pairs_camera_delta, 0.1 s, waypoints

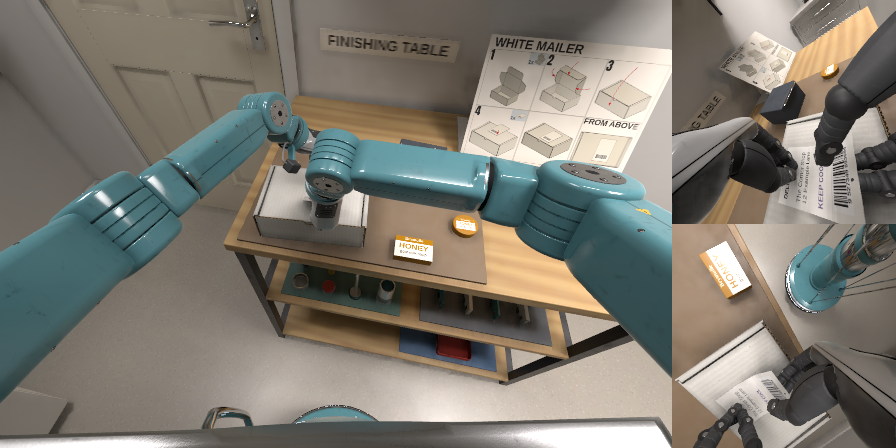R -27 -54 631, -15 -36 92, -10 93 35, 18, tips 15 31 124, 21 64 126, 4 64 125. L -21 -106 698, 0 58 82, -84 44 -31, 0, tips 14 -42 123, 22 -50 125, 4 -49 125. Base. Camera 1408, 0 -58 -81

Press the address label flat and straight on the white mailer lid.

R: position x=-2 y=+14 z=-9 rotation rx=-0.1 ry=+0.3 rz=+0.6 grip=+1 thumb thumb_x=+0 thumb_y=+0 thumb_z=+0 index index_x=+0 index_y=+0 index_z=+0 middle middle_x=+0 middle_y=+0 middle_z=+0 | L: position x=+0 y=+3 z=+1 rotation rx=-0.5 ry=-0.6 rz=-0.6 grip=+1 thumb thumb_x=+1 thumb_y=-1 thumb_z=+0 index index_x=+0 index_y=+0 index_z=+0 middle middle_x=+0 middle_y=-1 middle_z=+1 | base forward=+0 left=+0 turn_left=+0.0
